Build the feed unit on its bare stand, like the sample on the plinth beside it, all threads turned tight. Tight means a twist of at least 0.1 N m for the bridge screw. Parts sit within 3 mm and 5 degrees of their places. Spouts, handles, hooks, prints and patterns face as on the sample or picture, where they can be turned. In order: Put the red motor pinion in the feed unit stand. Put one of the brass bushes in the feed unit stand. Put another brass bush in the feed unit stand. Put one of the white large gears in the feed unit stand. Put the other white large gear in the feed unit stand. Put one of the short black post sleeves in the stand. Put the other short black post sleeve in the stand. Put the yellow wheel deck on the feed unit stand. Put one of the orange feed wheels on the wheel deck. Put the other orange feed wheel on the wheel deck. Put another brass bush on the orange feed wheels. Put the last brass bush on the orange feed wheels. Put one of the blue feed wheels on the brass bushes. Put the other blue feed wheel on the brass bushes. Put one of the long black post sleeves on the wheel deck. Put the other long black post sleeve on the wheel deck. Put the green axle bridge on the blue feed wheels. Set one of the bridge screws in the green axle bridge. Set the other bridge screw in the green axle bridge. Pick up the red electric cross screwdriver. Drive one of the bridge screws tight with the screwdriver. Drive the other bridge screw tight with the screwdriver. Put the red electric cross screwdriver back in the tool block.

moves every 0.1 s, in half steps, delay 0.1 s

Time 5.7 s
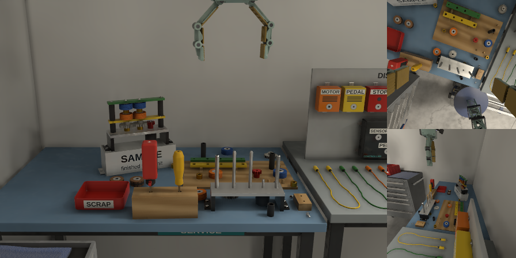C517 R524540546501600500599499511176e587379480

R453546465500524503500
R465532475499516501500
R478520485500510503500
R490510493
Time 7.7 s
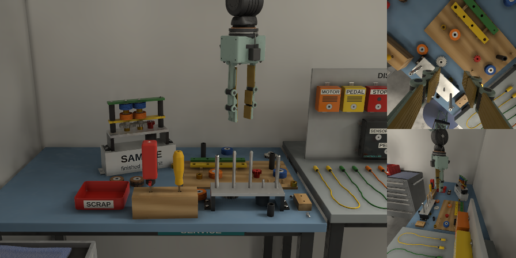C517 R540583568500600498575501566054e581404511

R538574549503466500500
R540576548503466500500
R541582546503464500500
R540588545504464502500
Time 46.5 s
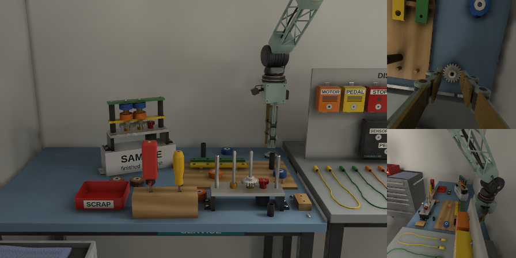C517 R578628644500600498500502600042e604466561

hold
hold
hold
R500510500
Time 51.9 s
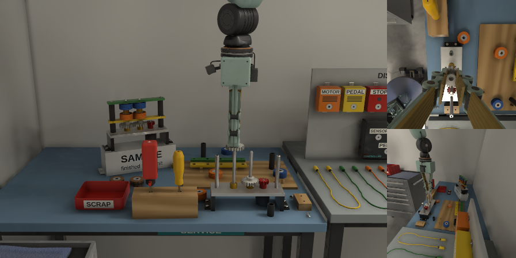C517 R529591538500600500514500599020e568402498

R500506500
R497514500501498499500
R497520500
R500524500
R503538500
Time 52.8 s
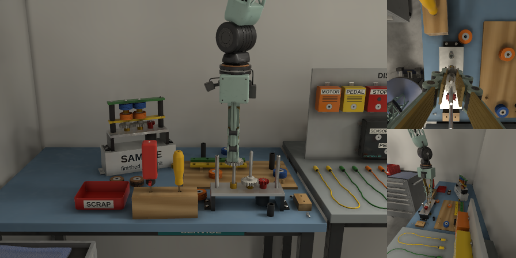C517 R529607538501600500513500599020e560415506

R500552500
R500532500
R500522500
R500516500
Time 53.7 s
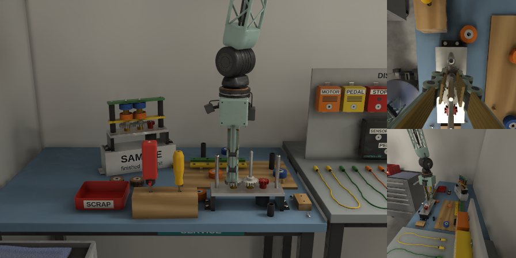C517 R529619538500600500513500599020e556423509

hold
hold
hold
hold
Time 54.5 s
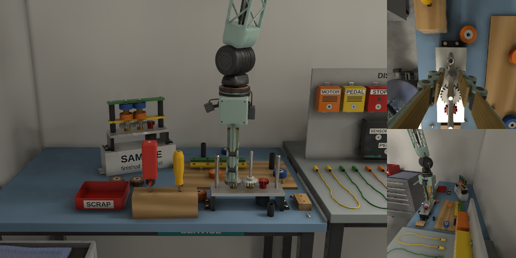C517 R529615538500600500513500599033e557420508

R500408500
R500396500
R503400503499498499508
R526424516499486499500
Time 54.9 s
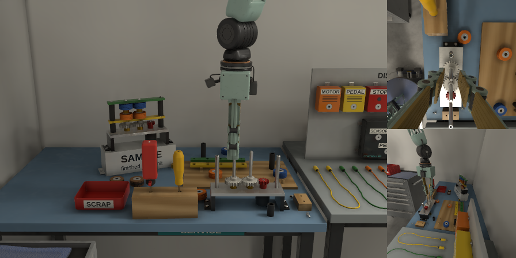C517 R530594538500600501513499599033e566404499

R554454531499474499500
R570488542497468500500
R574510543497464500500
R575528542499464499500
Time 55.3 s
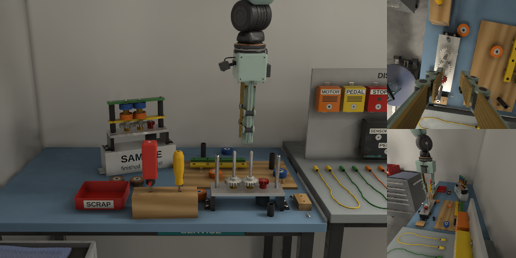C517 R543590546499600500490500599041e577400504

R575538542500464497500
R572550542501466499500
R570562542501468499500
R564576536503470497500
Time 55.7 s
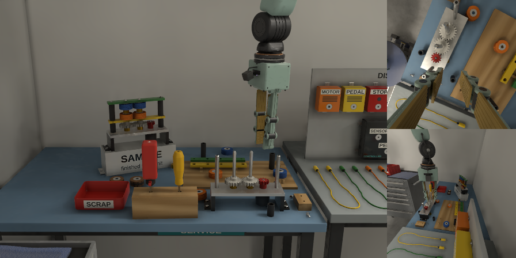C517 R559600555499600499465501593041e584407517

R553582530504474499500
R536586521504482499500
R522582515501488499500
R511562506
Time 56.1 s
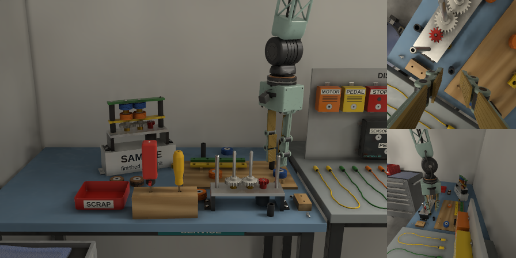C517 R567618560499600499451501587041e585421530

R506540503
R501518499
hold
R500500500503500500500
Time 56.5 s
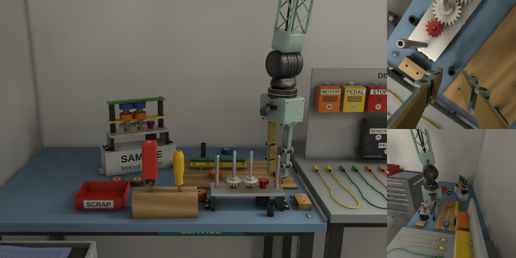C517 R568624560500600499450500587041e584426532

R500498500
hold
R499502501
R500518500
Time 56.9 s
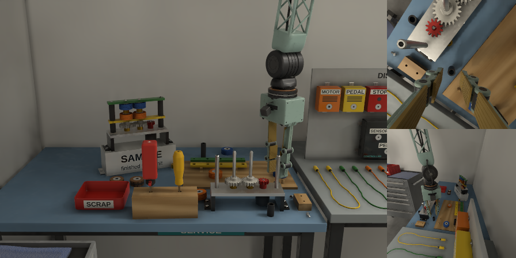C517 R568624560500600500450500587041e584425532

R500534500
R500544500
R500546500
R500540500
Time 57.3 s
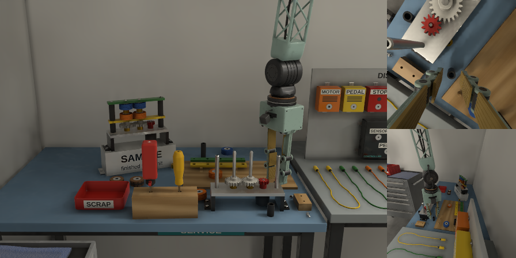C517 R568632560500600500450500587041e582433536

R500530500
R500516500
hold
R500500500
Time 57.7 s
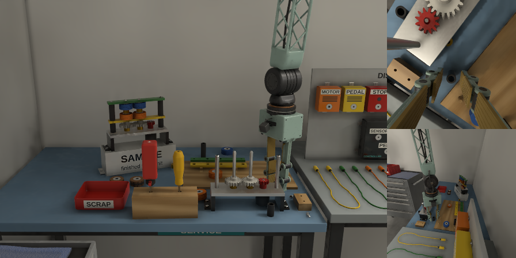C517 R568637560500600500450500587041e581437538

hold
R500500500500500500469
hold
hold
hold
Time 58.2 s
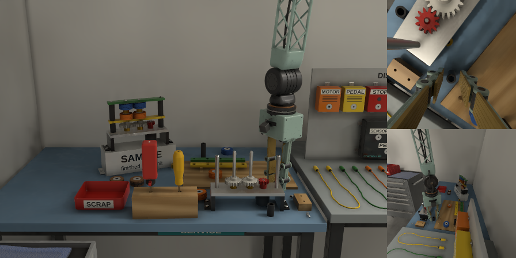C517 R568637560500600500450500587024e581437538

hold
hold
hold
hold
R500484500
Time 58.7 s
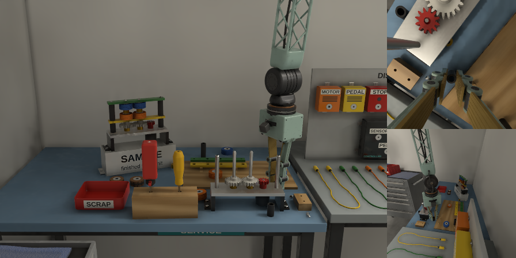C517 R568636560500600500450500587019e581437538

R500464500
R500434500
R499414499
R499404493499504499500
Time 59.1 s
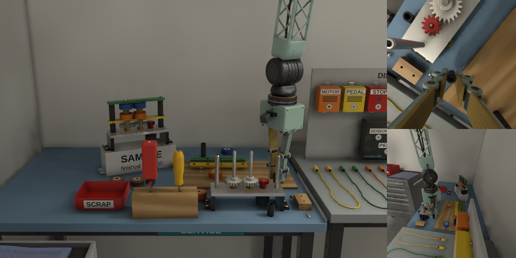C517 R568624560499600501450499587019e584425532

R498402486499510499500
R494404476496516498500
R492408466496522498500
R491420456499528499500
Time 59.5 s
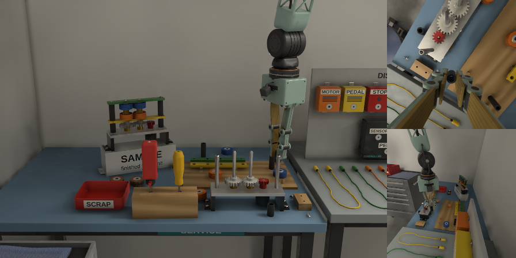C517 R567603555500600501461499592019e588407519

R490434449499534499500
R487450449497534500500
R489464450497534500500
R490480454497532500500
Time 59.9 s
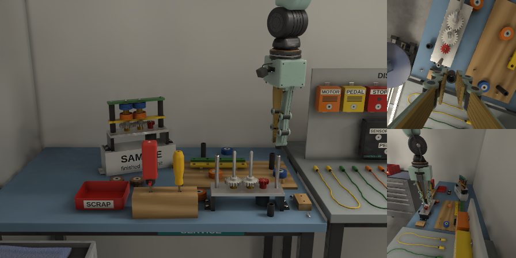C517 R565591544500600502485498599019e588396507

R490494460497528500500
R494510470496518498500
R496518484497510500500
R497514494
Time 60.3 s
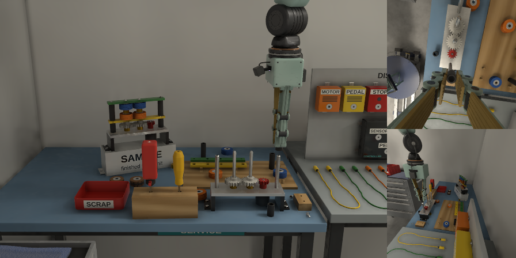C517 R563592538501600501500499600019e585396505

hold
hold
hold
R503508500
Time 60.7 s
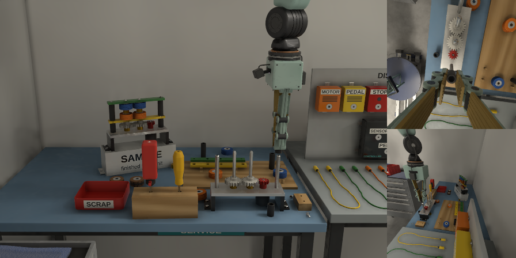C517 R563593538500600500500500600019e585397506

R503516500
R501522501
R500526500
R499544499
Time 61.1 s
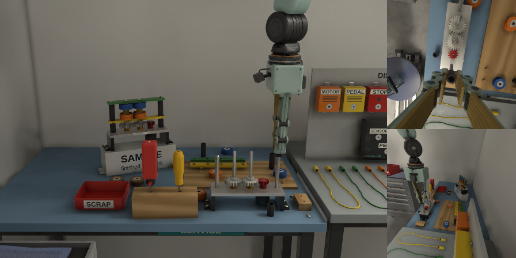C517 R563597538500600500500500600019e583400509

R500566500
R500578500
R500580500
R500570500
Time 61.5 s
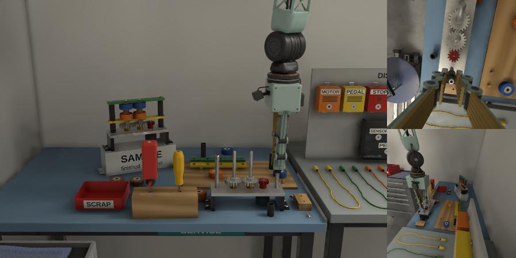C517 R563615537501600500500500600019e577413517

R500554500
R500536500
R501522499
R501512499
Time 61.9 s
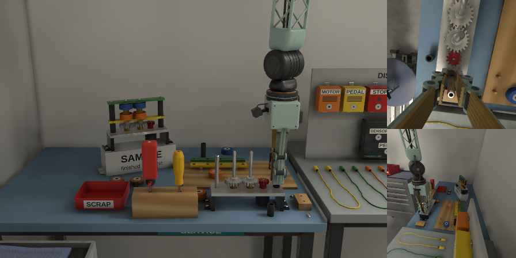C517 R563622538500600500500500600019e574420522

hold
hold
R500506500500500500513
hold
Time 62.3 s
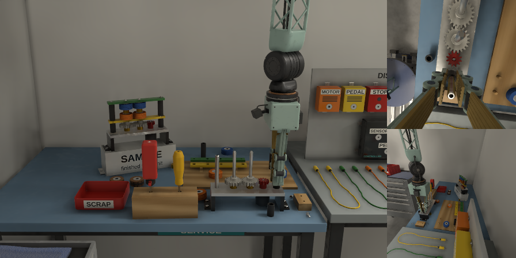C517 R563622538500600500500500600019e574421522

hold
hold
hold
hold
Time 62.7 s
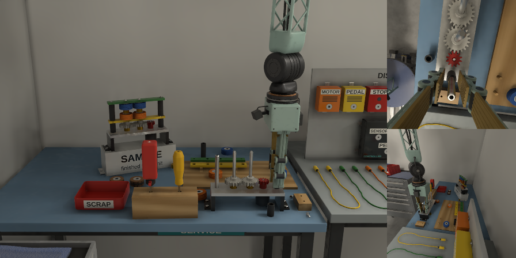C517 R563623538500600500500500600033e574421522

R500490500
R500470500
R501442499
R501416499
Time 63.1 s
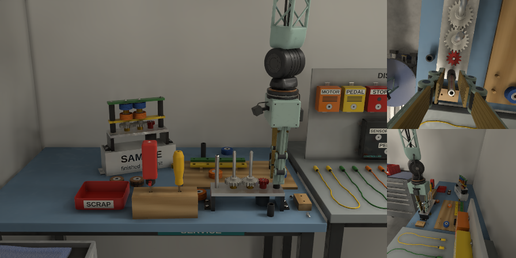C517 R563616537500600501500499600033e576415519

R500396500
R499392499497502500500
R497414497497512500500
R496452493499526499500
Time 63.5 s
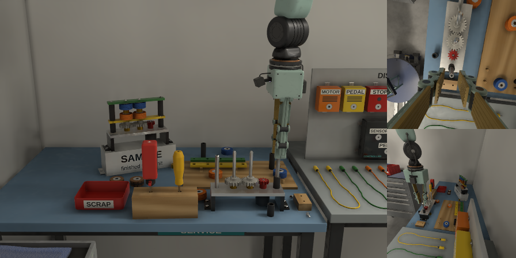C517 R563594537499600501504499600033e585398507

R495482489499534499500
R495494486499538499500
R495496486497538500500
R493498487497538500500
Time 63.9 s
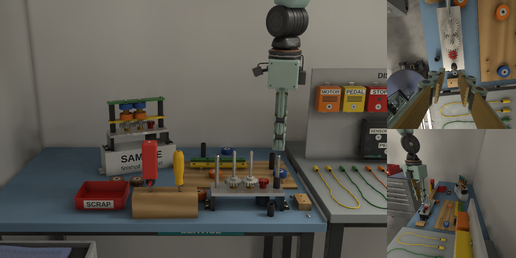C517 R562592534500600500531500595033e585395503

R493502487500536500508
R493502487500536500500
R493502487500538500500
R495504489500538500500
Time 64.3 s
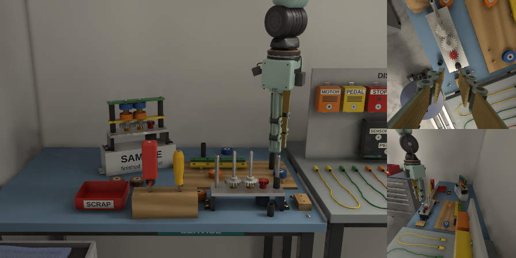C517 R561592532500600500556500583040e583395502

R495506486500536500500
R495506486499536501500
R495508486499536501500
R495510486500536500500
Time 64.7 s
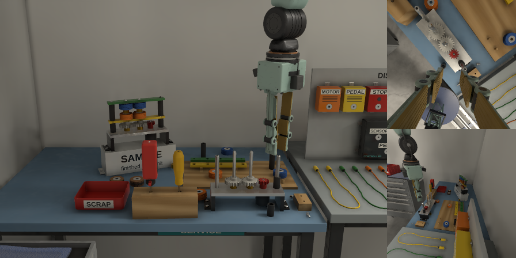C517 R560594528500600500579500561041e581396501

R493512487500536500500
R493514487500538500500
R496516487500538500500
R495518486499536501500
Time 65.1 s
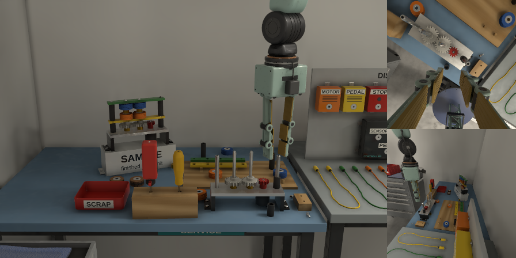C517 R558596526500600501592500539041e578398501

R495522489499536501500
R495526489500536500500
R493540487500536500500
R493556487500536500500
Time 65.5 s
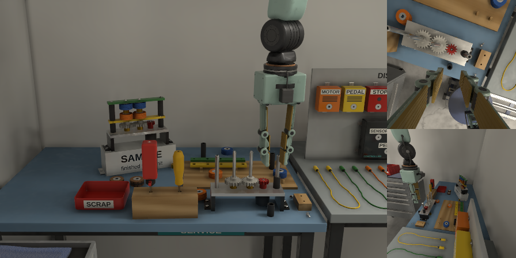C517 R557603523500600500599500512041e573403504

R496574490500526500500
R497586494500512500500
R499580499
R501558501501500501500
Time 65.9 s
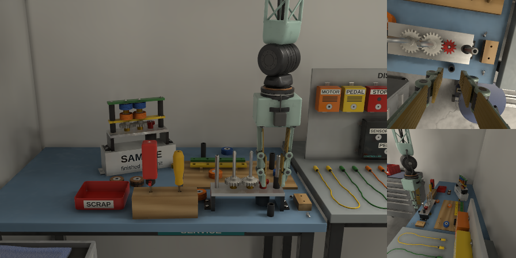C517 R556620522501600499600499500041e564418512

R501530499
hold
hold
hold
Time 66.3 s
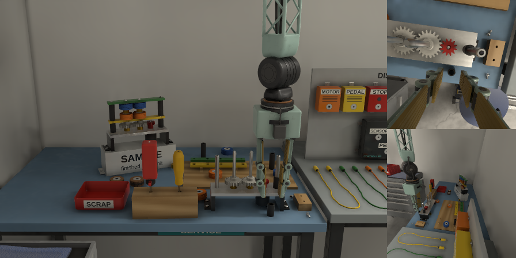C517 R557624521500600500600500500041e563421514

hold
R500518500
R500534500
R499546501
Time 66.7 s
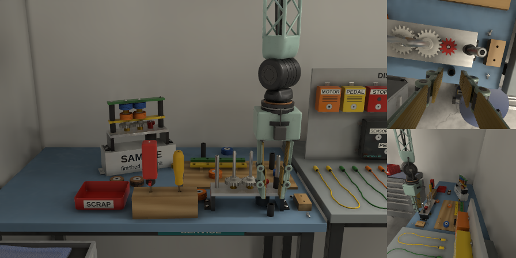C517 R557629522500600500600500500041e561425516

R500546500
R501540499
R500530500
R500516500
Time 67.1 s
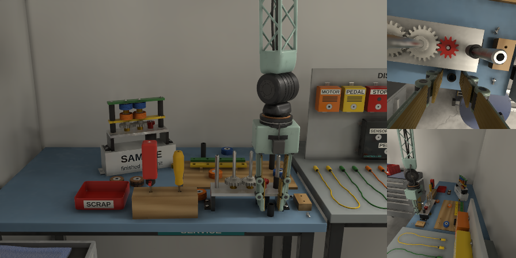C517 R557636521500600500600500500041e558433520

hold
hold
hold
R500500500500500500469
hold
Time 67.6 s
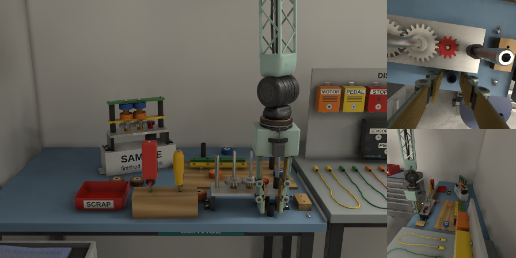C517 R557637521500600500600500500039e558434520

hold
hold
hold
hold
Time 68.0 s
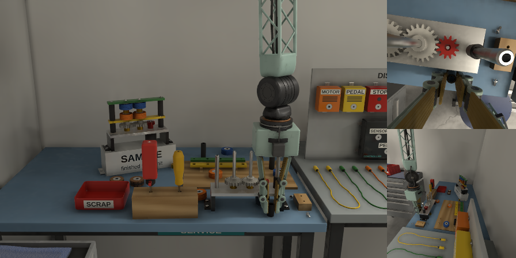C517 R557637521500600500600500500019e558434520

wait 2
R500482500
R500460500
R500430500
R500410500500498500500
